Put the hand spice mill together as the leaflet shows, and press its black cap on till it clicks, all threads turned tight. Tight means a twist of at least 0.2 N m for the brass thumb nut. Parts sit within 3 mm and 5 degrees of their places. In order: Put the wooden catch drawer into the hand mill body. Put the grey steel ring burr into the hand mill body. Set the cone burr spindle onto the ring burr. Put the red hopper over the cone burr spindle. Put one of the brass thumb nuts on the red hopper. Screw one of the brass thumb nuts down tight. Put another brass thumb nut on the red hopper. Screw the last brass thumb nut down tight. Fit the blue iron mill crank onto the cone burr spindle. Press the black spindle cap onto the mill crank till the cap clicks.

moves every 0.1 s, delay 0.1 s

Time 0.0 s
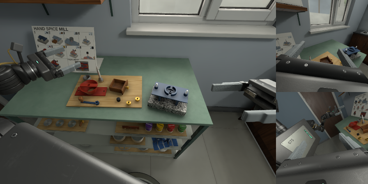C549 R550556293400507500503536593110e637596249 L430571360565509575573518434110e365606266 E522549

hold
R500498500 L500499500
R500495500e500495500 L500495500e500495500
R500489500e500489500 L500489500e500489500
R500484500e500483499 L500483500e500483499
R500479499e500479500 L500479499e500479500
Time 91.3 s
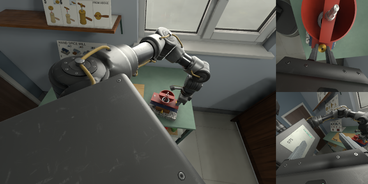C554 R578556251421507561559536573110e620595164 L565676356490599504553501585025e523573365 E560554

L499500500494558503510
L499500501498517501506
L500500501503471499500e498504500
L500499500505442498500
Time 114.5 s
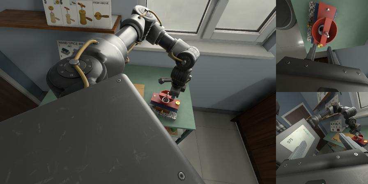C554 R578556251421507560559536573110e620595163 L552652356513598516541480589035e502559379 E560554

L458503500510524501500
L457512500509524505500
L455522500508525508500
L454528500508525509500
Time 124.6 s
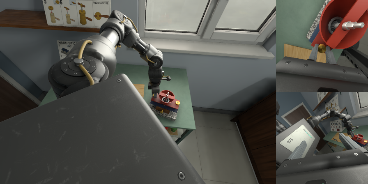C554 R578556251421507561559536573110e620595164 L529676371510599497487498401025e477565383 E560554

L499500501506564497500e501498500
L499500501507565497500
L499500501505539498510
L500501501501493500505
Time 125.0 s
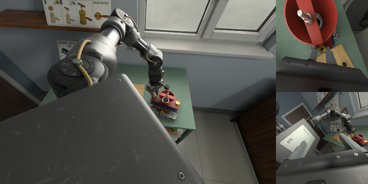C554 R578556251421507561559536573110e620595164 L528676370510599495416505446025e478564383 E560554

L500501501496454502500
L500501501494438502500
L500500501494435502500
L500500500494434503500e496507499
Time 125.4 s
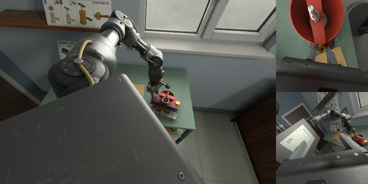C554 R578556251421507561559536573110e620595163 L529676371510599495440502420030e477565383 E560554

L500499499494435503500
L501499499494434503500
L499500500497461502491
L500500500501508499500
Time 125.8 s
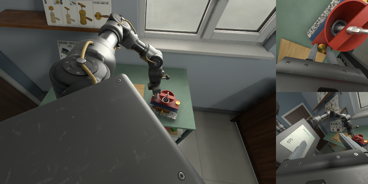C554 R578556251421507561559536573110e620595163 L529676371510599496524494403030e475568383 E560554

L500500500504546498500e504494501
L500500500506563497500
L500500500506566497500
L500500500506566497500e507492501
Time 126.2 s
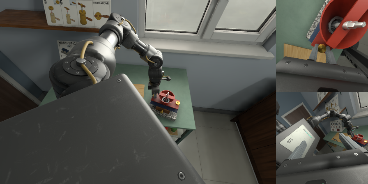C554 R578556251421507561559536573110e620595163 L529676371510599496488497401025e476567383 E560554

L500500501507565497500
L500500501507565497500
L500500501505539498510
L500499501500493500505
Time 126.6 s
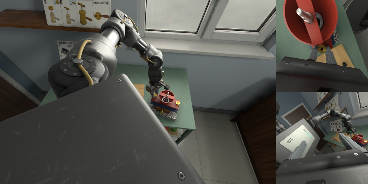C554 R578556251421507561559536573110e620595163 L529676371510599495416506446025e478564383 E560554

L500500500496454501500
L499500500495438502500e493504500
L499500500494435503500
L500500500494435503500
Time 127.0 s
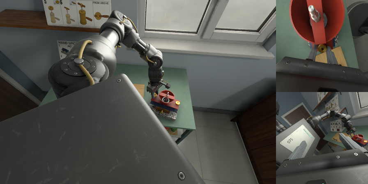C554 R578556251421507561559536573110e620595163 L529676371510599496441503420030e477565383 E560554

L500500499494435503500
L500500499494435503500
L500500500496461501491
L500500500501508499500e503498500
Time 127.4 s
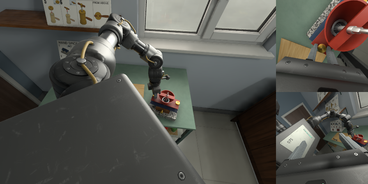C554 R578556251421507561559536573110e620595164 L528676371510599496524494403030e475568383 E560554

L500500500505546498500
L501499500506563497500
L501499500506566497500
L500500500506566497500
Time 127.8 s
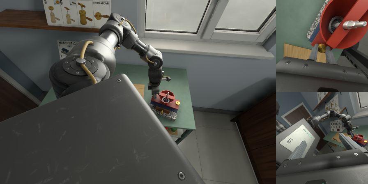C554 R578556251421507561559536573110e620595163 L528676371510599497488498401025e476567383 E560554

L500500500506565497500e508491501
L500500500507566497500
L500500500505539498510
L500499500500493500505
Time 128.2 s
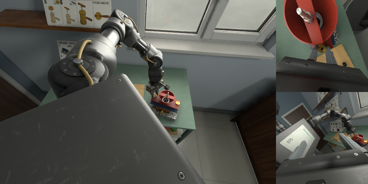C554 R578556251421507561559536573110e620595163 L529676371510599495416506446025e479564383 E560554

L500499500497467501500
L499500500498474501500
hold
L500500500500498500500
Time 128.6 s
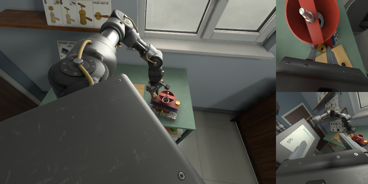C554 R578556251421507561559536573110e620595163 L529676371510599496426504433030e478565383 E560554

hold
hold
hold
hold
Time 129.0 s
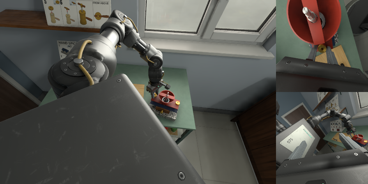C554 R578556251421507561559536573110e620595163 L529676371510599496427504432030e477565383 E560554

L500500500498476501500
L500500500495452502500
L500500500494437502500e496506499
L500500500494435503500
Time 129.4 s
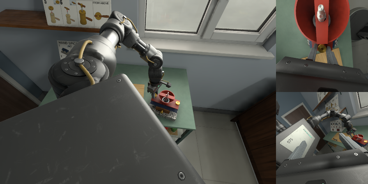C554 R578556251421507561559536573110e620595163 L529676371510599496450501413030e476566383 E560554

L500500500494435503500
L500500500495443502491
L500500500499484500500
L500500500503529499500
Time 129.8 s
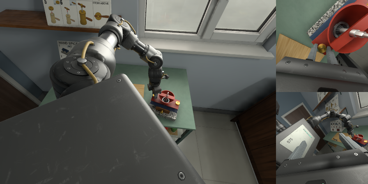C554 R578556251421507561559536573110e620595163 L528677371510599496532493405027e475569383 E560554

L500500500505557498500e507493501
L500500500506565497500
L500500500506566497500
L500500500506566497500
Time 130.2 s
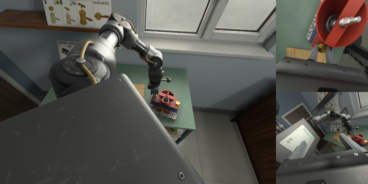C554 R578556251421507561559536573110e620595163 L529677371510599496477499403025e476567383 E560554

L500500501507565497500e508491501
L500500501507558497510
L500499501503516499505
L500499500498470501500
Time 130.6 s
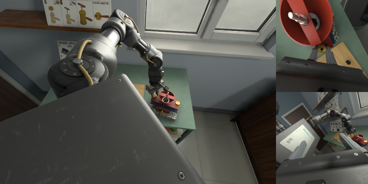C554 R578556251421507561559536573110e620595163 L529677371510599495411506454026e479564383 E560554

L499500500495442502500
L499500500494435502500
L500500500494435502500e496507499
L500500500493435503500
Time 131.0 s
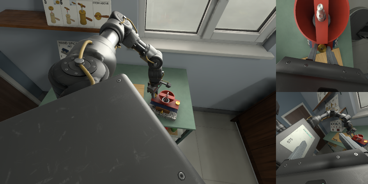C554 R578556251421507561559536573110e620595163 L529677371510599496450502414030e476566383 E560554

L501500500493435503500
L500500500494442502491
L500500500499484501500
L499500500503529499500e504495501
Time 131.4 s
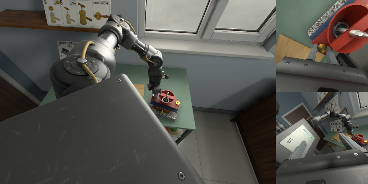C554 R578556251421507561559536573110e620595163 L529676371510599496532493405030e474569383 E560554

L500500500506558498500
L500500500507565497500
L500500500506566497500
L500500500506566497500e506491501
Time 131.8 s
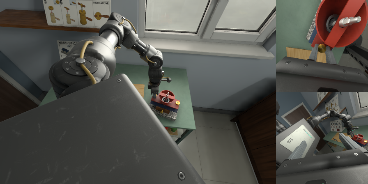C554 R578556251421507561559536573110e620595164 L528676371510599497477499403025e476567383 E560554

L500500501507565497500
L500499501506556497510
L500499501503517499505
L500499501498471501500
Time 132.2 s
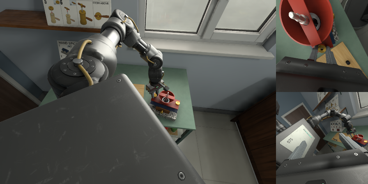C554 R578556251421507561559536573110e620595163 L529677371510599495412506453025e479564383 E560554

L499500500495443502500
L499500500494436502500e494505500
L500500500494435502500
L501500499494435503500
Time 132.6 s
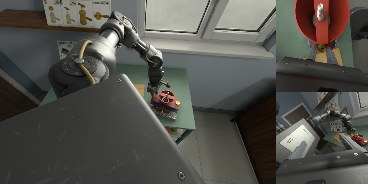C554 R578556251421507561559536573110e620595163 L529676371510599496450502414030e477566383 E560554

L500500499494435503500
L500500500494442503491
L499500500498484501500
L500500500503529498500e505496500
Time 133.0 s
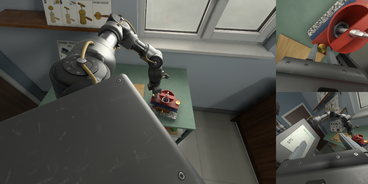C554 R578556251421507561559536573110e620595164 L528676371510599496532493405029e474568383 E560554

L500500500506557497500
L500500500506565497500
L500500500506566498500
L500500500506565497500
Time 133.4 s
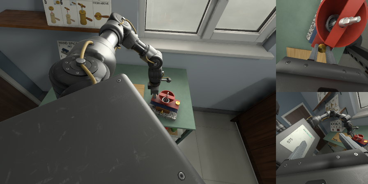C554 R578556251421507561559536573110e620595163 L529677371510599496477499403025e476567383 E560554

L500500501507565497500e507492501
L500500501506557497510
L500499501503517499505
L500499501499475500500
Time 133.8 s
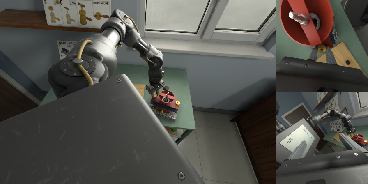C554 R578556251421507561559536573110e620595163 L529676371509599495412506454025e479564383 E560554

L499500500497467501500
hold
L500500500500496500500
hold
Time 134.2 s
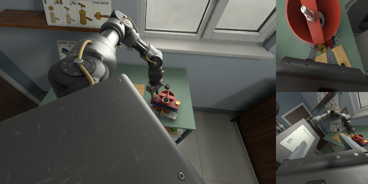C554 R578556251421507561559536573110e620595163 L529676371510599495426504432030e477565383 E560554

hold
L500500499
hold
hold
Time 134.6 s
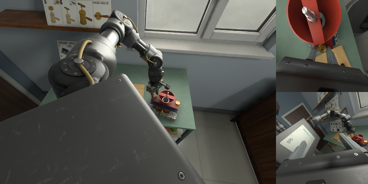C554 R578556251421507561559536573110e620595163 L529676371510599496427505432030e477565383 E560554

hold
hold
L500500500497475501500
L500500500495451502500e496502500
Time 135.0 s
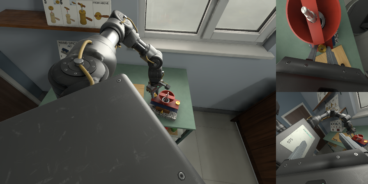C554 R578556251421507561559536573110e620595163 L529676371510599496428505431030e477565383 E560554

L499500500494437503500
L500499500494436503500
L500500500494435503500
L500500500495443502491
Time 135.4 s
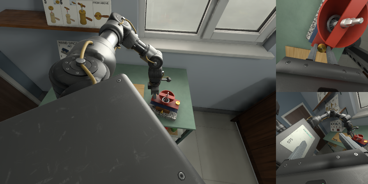C554 R578556251421507561559536573110e620595163 L529676371510599496502496400030e476567383 E560554

L500500500498483501500
L500500500503529499500e503495501
L500500500506558497500
L500500500506566497500
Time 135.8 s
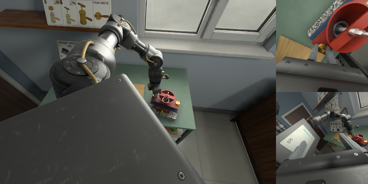C554 R578556251421507561559536573110e620595163 L529676371510599497510496401025e475568383 E560554

L500500500506566497500
L500500500506565497500e507491501
L500500501507565497500
L500499501507557497510
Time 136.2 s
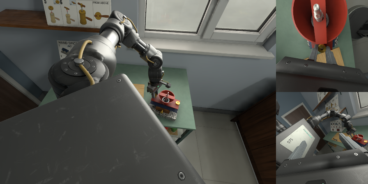C554 R578556251421507561559536573110e620595163 L529676370510599495429504429025e477565383 E560554

L500499501503516499505
L500499500498471501500
L499500500494443502500
L499500500494436502500
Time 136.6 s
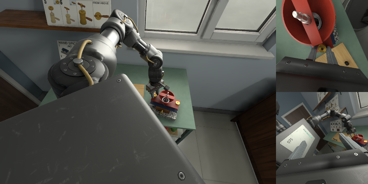C554 R578556251421507561559536573110e620595163 L529676371510599496425505434030e478564383 E560554

L500501500494435503500e497506499
L500500499494435503500
L501500500494435503500
L500500500494442502491
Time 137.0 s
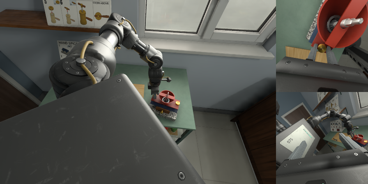C554 R578556251421507561559536573110e620595163 L529677371510599496502496400030e476567383 E560554

L500500500498483500500
L499500500503529499500e504495501
L500500500506558498500
L501500500506565497500
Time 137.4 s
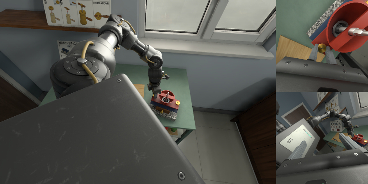C554 R578556251421507561559536573110e620595163 L529676371510599497509496401025e475568383 E560554

L501500500506566497500
L500500500506565497500
L500500500507566497500e508491501
L500500500506558497510
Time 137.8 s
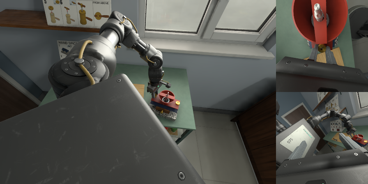C554 R578556251421507561559536573110e620595163 L529676370510599495429504429025e477566383 E560554

L500499500502516499505
L500499500498471501500
L499500500495442502500
L499501500494435503500
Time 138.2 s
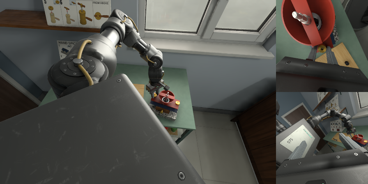C554 R578556251421507561559536573110e620595164 L528676371510599496424505435030e478564383 E560554

L500500500494435503500e495506499
L501500500494435503500
L501500500494435502500
L499500500495442502491
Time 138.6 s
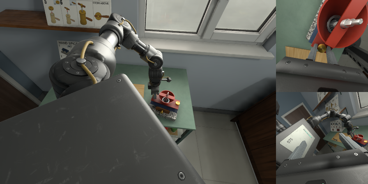C554 R578556251421507561559536573110e620595163 L529677371510599496502496400030e476568383 E560554

L499499501499483501500e501500500
L500500500503529499500
L500500500505558498500
L500500500506566497500
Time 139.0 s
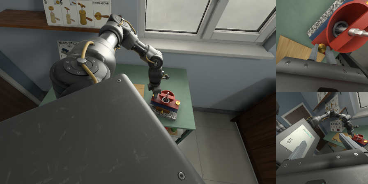C554 R578556251421507561559536573110e620595163 L529677371510599497510496401025e475568383 E560554

L500500500506567497500e507492501
L500500500506566497500
L500500500507565497500
L500500501507557497510
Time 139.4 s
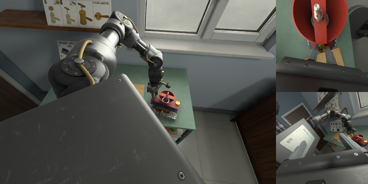C554 R578556251421507561559536573110e620595163 L529677370510599495429503430025e477566383 E560554

L500500501503516499506
L500499500498475500500
L500500500497467501500e498502500
L499500500
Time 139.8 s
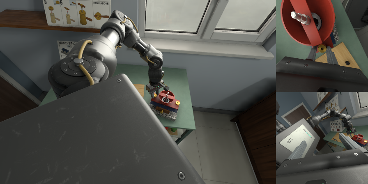C554 R578556251421507561559536573110e620595163 L528677371510599496422505438031e478565383 E560554

hold
hold
hold
hold
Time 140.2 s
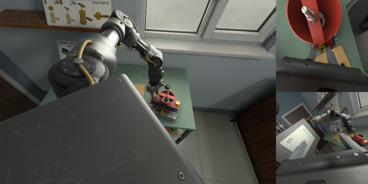C554 R578556251421507561559536573110e620595163 L528676371510599496427504432031e478565383 E560554

hold
L500500500498475501500
L500500500495451502500
L500500500494436502500
L500500500494436502500
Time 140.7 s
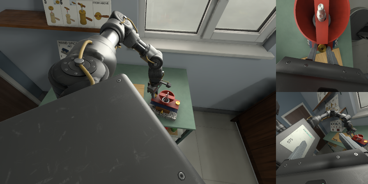C554 R578556251421507561559536573110e620595163 L529677371510599496451501413031e477566383 E560554

L500500500494434503500e497506499
L500500500494443503491
L501500500498483501500
L500500500503529498500
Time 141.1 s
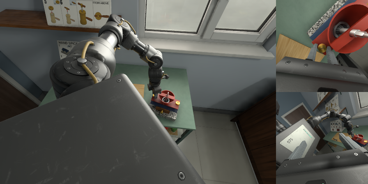C554 R578556251421507561559536573110e620595163 L529677371510599496532493405031e475569383 E560554

L500500500506558497500e506493501
L500500500507565497500
L500500500506565497496
L500500500506566497500
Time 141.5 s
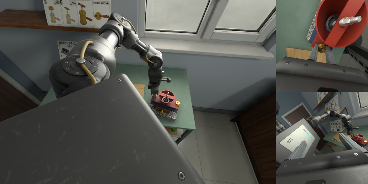C554 R578556251421507561559536573110e620595163 L529677371510599496477499403025e476567383 E560554

L500499501507566497500
L500499501507557497510e507491501
L500499501503516499506
L500499501498471501500
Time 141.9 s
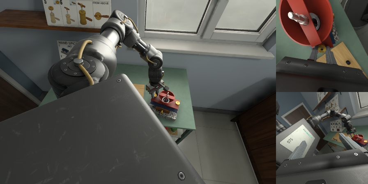C554 R578556251421507561559536573110e620595163 L529677371510599495412506454025e478564383 E560554

L500500500495442502500
L499501500494435502500
L499500500494435502500
L500499500494435503500e496506499
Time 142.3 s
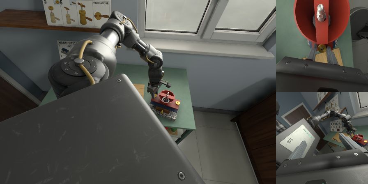C554 R578556251421507561559536573110e620595163 L529677371510599496450502413031e477566383 E560554

L501500499494435503500
L501500499494443502490
L500500500498484500500
L499500501503529499500e503495501
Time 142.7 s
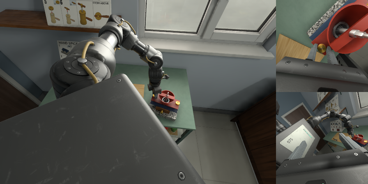C554 R578556251421507561559536573110e620595163 L529677371510599497532493405031e474569383 E560554

L499500500506558498500
L500500500506565497500
L500500500506566497500
L500500501506565497500e507491501
